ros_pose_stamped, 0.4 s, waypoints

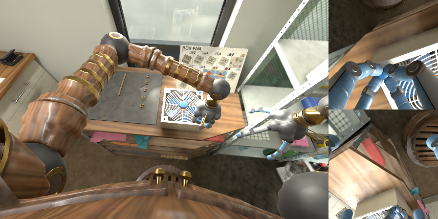R 366 -420 213, 9 15 -99, -25 96 12, 195, tips 0 -110 179, 109 0 179, 0 109 179, -109 0 179. L 447 -173 117, 0 0 -100, -40 92 0, 11, tips 0 15 178, 15 0 178, 0 -16 178, -16 0 177. Base. Head 6 60. Camera 101 3 820, 49 5 -87, 10 -100 0
right_pose: {position: {x: 0.3659, y: -0.4200, z: 0.2125}, orientation: {x: -0.125, y: 0.988, z: 0.068, w: 0.052}}
right_gripper: {position: 0.1954}
right_thumb: {thumb_x: 0.0000, thumb_y: -0.1096, thumb_z: 0.1789}
right_index: {index_x: 0.1094, index_y: 0.0000, index_z: 0.1790}
right_middle: {middle_x: 0.0000, middle_y: 0.1095, middle_z: 0.1790}
right_ring: {ring_x: -0.1094, ring_y: 0.0000, ring_z: 0.1790}
left_pose: {position: {x: 0.4473, y: -0.1734, z: 0.1170}, orientation: {x: 0.205, y: -0.979, z: 0.001, w: 0.001}}
left_gripper: {position: 0.0112}
left_thumb: {thumb_x: 0.0000, thumb_y: 0.0151, thumb_z: 0.1779}
left_index: {index_x: 0.0150, index_y: 0.0000, index_z: 0.1779}
left_middle: {middle_x: -0.0004, middle_y: -0.0157, middle_z: 0.1782}
left_ring: {ring_x: -0.0159, ring_y: -0.0002, ring_z: 0.1774}
base: {forward: 0.0000, left: 0.0000, turn_left: 0.000}
head: {pan: 0.098, tilt: 1.050}

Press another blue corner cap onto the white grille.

right_pose: {position: {x: 0.3655, y: -0.4198, z: 0.2128}, orientation: {x: -0.125, y: 0.988, z: 0.067, w: 0.052}}
right_middle: {middle_x: 0.0001, middle_y: 0.1094, middle_z: 0.1790}
left_pose: {position: {x: 0.4475, y: -0.1724, z: 0.1050}, orientation: {x: 0.205, y: -0.979, z: 0.002, w: 0.000}}
left_gripper: {position: 0.0000}
left_thumb: {thumb_x: 0.0000, thumb_y: -0.0021, thumb_z: 0.1677}
left_index: {index_x: -0.0120, index_y: 0.0000, index_z: 0.1599}
left_middle: {middle_x: -0.0004, middle_y: 0.0114, middle_z: 0.1601}
left_ring: {ring_x: 0.0092, ring_y: -0.0001, ring_z: 0.1612}
base: {forward: 0.0000, left: -0.0001, turn_left: 0.000}
head: {pan: 0.096, tilt: 1.050}
